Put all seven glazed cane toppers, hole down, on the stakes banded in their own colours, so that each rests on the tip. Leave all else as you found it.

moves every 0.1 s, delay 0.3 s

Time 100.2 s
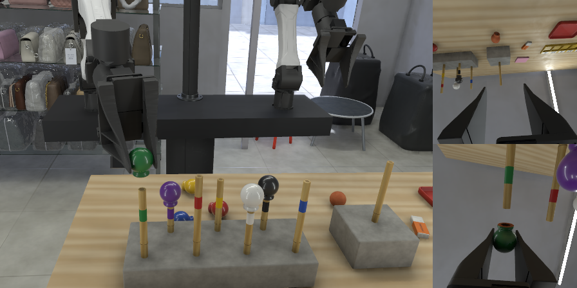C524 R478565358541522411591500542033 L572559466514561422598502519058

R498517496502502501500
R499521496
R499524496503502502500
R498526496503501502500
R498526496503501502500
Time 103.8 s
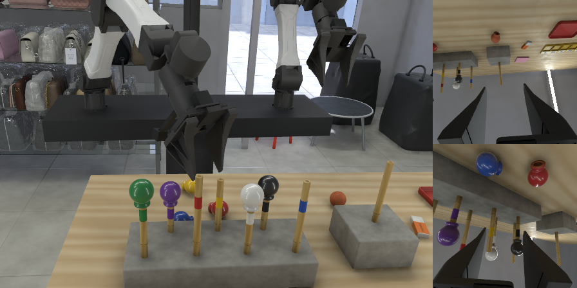C524 R500589399543572445576504564058 L572558466514561422598502519058

R502541510505500504500
R499532506
hold
R498520503
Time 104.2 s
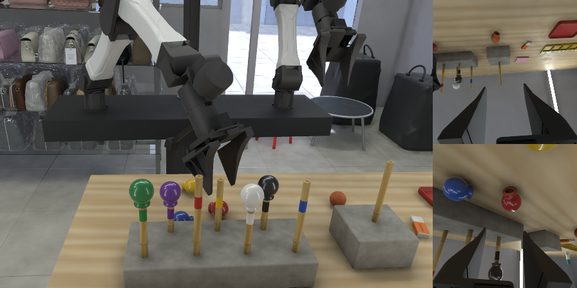C524 R506600406541578453573503569058 L572558466514561422598502519058

hold
hold
R502523502502500500500
R505530503502499498500
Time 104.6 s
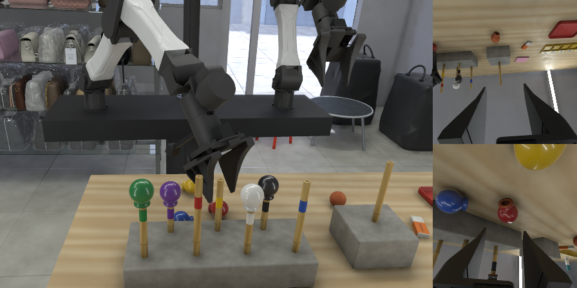C524 R506604407540579455572503569058 L572558466514561422598502519058

R505538503
R504545504
R502547507504499500500
R500543508505499500500
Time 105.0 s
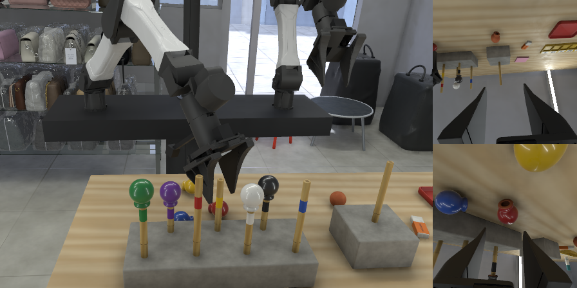C524 R507604407541579454572503569058 L572558466514561422598502519058

R500533507
hold
hold
R501516504502500499460
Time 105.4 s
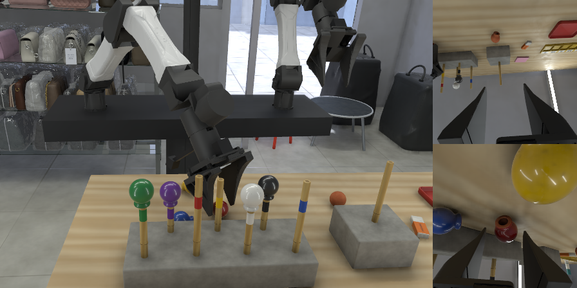C524 R507613408541580456572502570058 L572558466514561422598502519058

R500516505502500500460
R500516505503500500460
R500516505503500500490
R499516505503500500490
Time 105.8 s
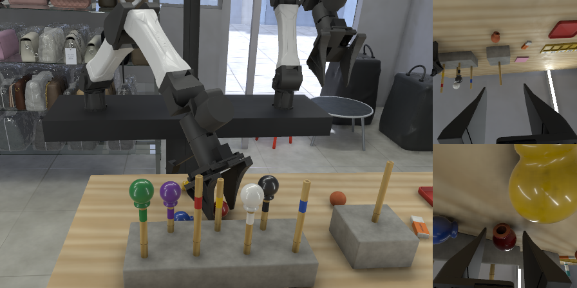C524 R507615408542580456572501570047 L572558466514561422598502519058

R499516505503500500490
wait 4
R497494498499503499500
R493475491496507497500
R482468490494515496500
R469464492493522495500
R455465497493527496500
R445468499493530496500
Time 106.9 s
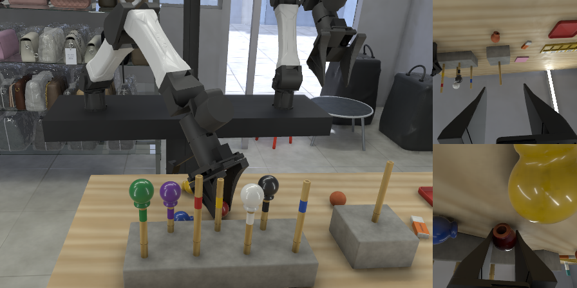C524 R506615407541579455572501569033 L572558466514561422598502519058

R442474501493530497500
R442481504494529498500
R446487507495527498500
R451489507495524498500
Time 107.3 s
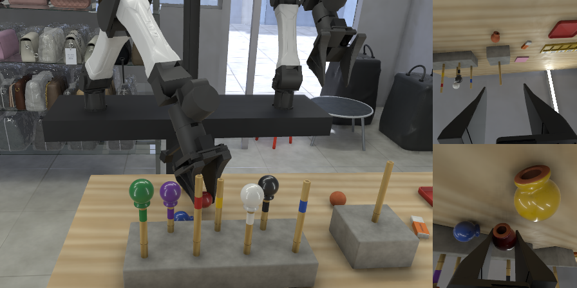C524 R495610410533579448583502555033 L572558466514561422598502519058

R458488504494522497500
R464489500493519497500
R470499499495516498500
R475512500497512499500
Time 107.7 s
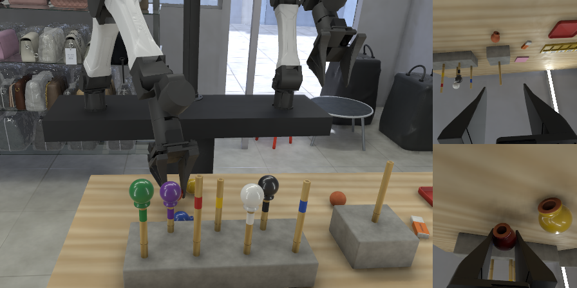C524 R480611414520580443593503537033 L572558466514561422598502519058

R480519503499509500500
R485522504500506501500
R490518503
hold
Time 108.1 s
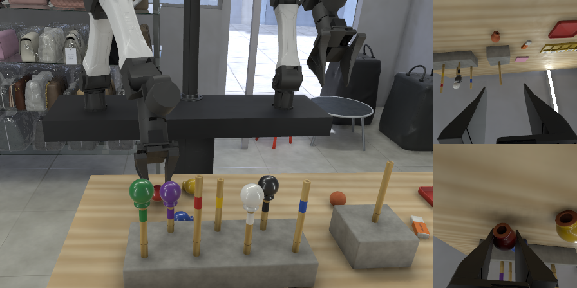C524 R472613415513579441597503525033 L572558466514561422598502519058

hold
hold
R497505500500501501507
R500499499500500500525
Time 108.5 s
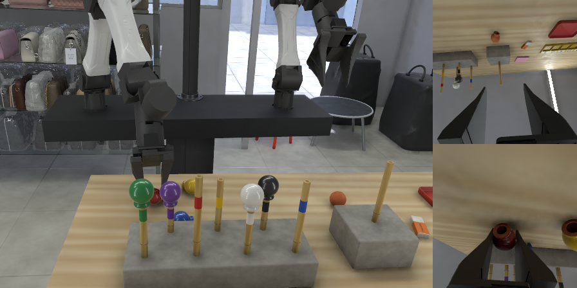C524 R470615416512579440597503523033 L572558466514561422598502519058

R500497498
hold
hold
R499495500501499500500
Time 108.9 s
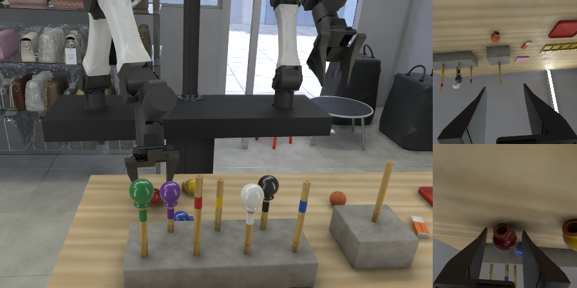C524 R470615416512579439597503523058 L572558466514561422598502519058

R495484510506497503500
R491471520513495505500
R488466528520492508500
R488462532525490509500
R490460526528488509500
R491463522531486509500
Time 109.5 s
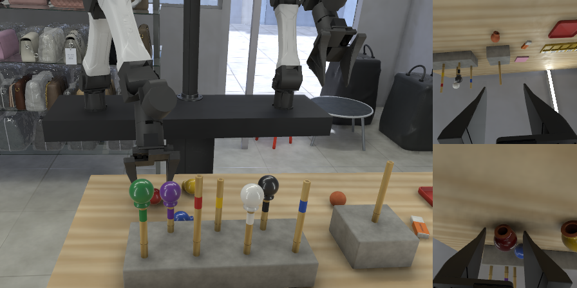C524 R469614418510582443597505524058 L572558466514561422598502519058

R491468518534485510500
R492477515535484510500
R492491515534485511500
R492502516531486510500
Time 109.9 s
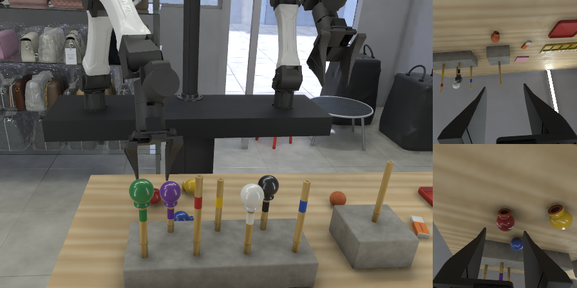C524 R469602420509590458594506533058 L572558466514561422598502519058

R497510507522489506500
R503517496513491502500
R502521498509494501500
R498525503508496501500
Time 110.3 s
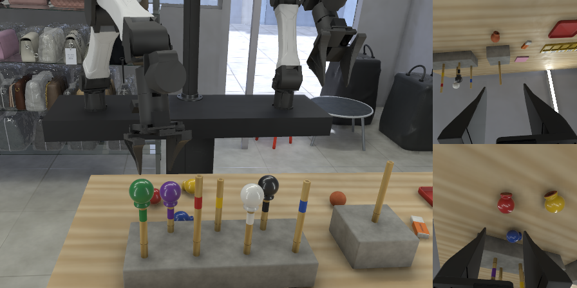C524 R470597417506597477590505544058 L572558466514561422598502519058

R495524508
hold
hold
R494515509506499502500
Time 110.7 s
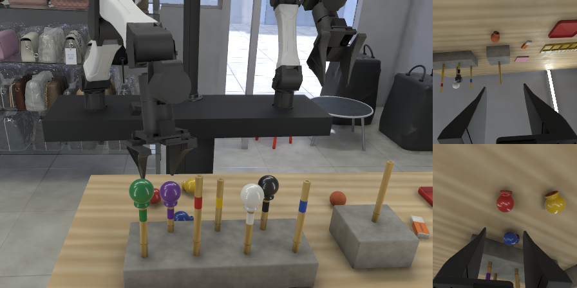C524 R472599415507598482587503549058 L572558466514561422598502519058

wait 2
R495522502503499502500
R494533500502499503500
R494543499502500504500
R493551500
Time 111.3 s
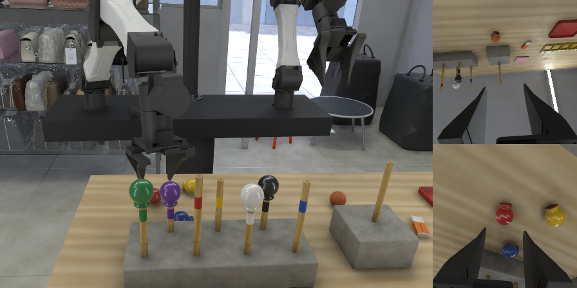C524 R471601416505599485587503550058 L572558466514561422598502519058

R493550502503500504500
R492543504503500504500
R493531503
hold
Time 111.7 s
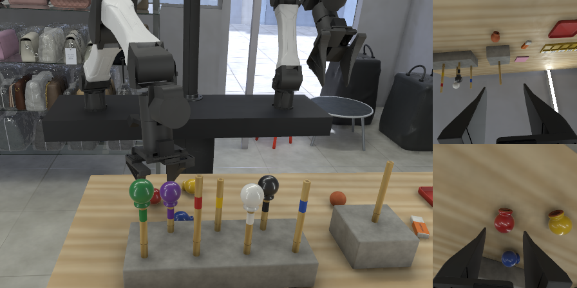C524 R471607417504599487587503550058 L572558466514561422598502519058

R495516499501500502500
R495513499501500502460
R495512499501500502460
R495512499501500502460
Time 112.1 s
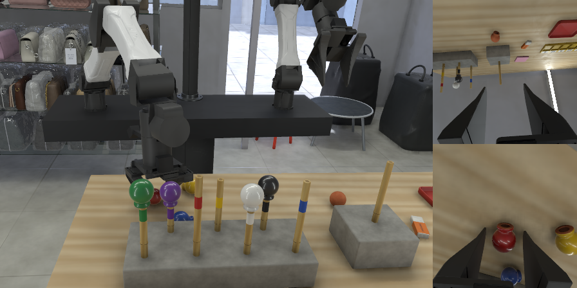C524 R470614418502599489587504550058 L572558466514561422598502519058

R495512499501500502467
hold
hold
R496488496499500501500
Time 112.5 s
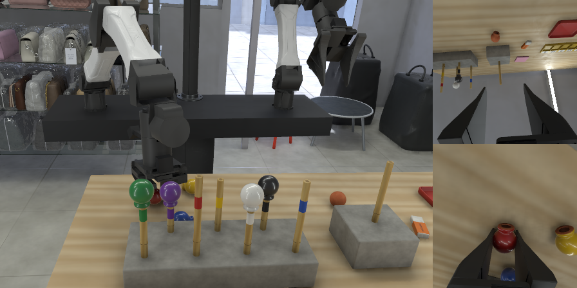C524 R470614418503599489587503550033 L572558466514561422598502519058

R498466492496501500500
R504450479489502497500
R512438465482503493500
R518429454474504490500
R522425449468504488500
R524426445464505486500
R525429442462505485500
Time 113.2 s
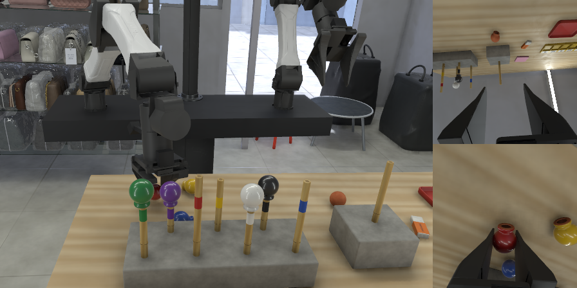C524 R471609415504599485587504549033 L572558466514561422598502519058

R524433441462505485500
R522438444463505485500
R522440445463505486500
R522439447463505486500
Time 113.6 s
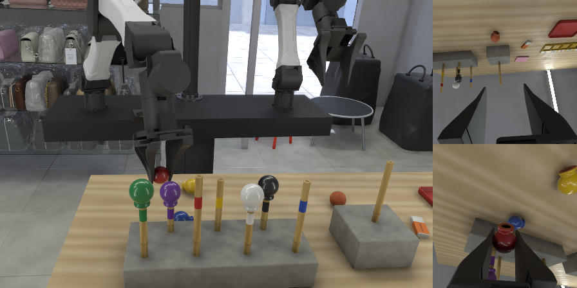C524 R476593404514591462589506546033 L572558466514561422598502519058

R522436447463505486500
R523433446461505485500
R525435445460504485500
R526440444460504485500
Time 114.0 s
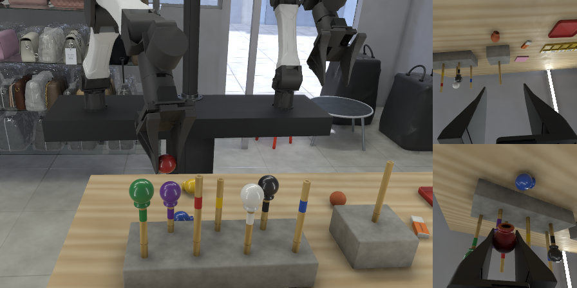C524 R481583393522577440591507542033 L572558466514561422598502519058

R525440445461504486500
R524440447462504486500
R522443451464504487500
R519453457468504489500
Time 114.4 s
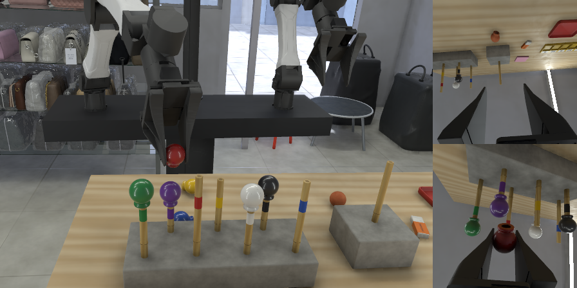C524 R487573381527556421593507537033 L572558466514561422598502519058

R517466461473504491500
R516477465477503492500
R516485467481503493500
R516492470484502494500
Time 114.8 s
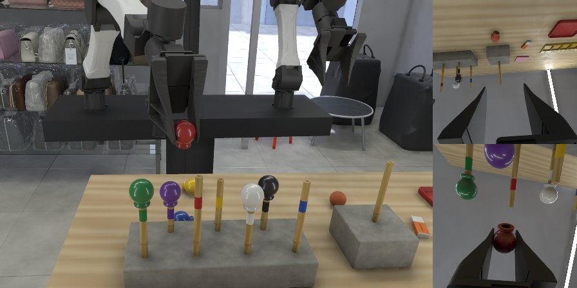C524 R492559370530529409594505533033 L572558466514561422598502519058

R515497474
R513503479
R510504486
hold
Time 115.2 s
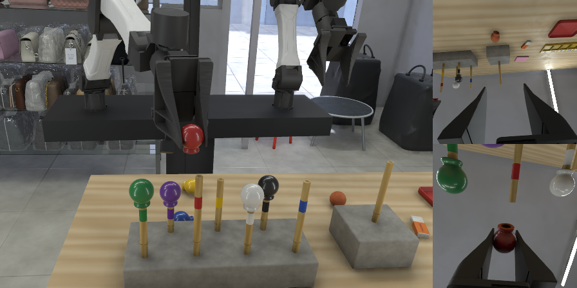C524 R496558363529516406595504530033 L572558466514561422598502519058

hold
hold
hold
R506498496496499499500
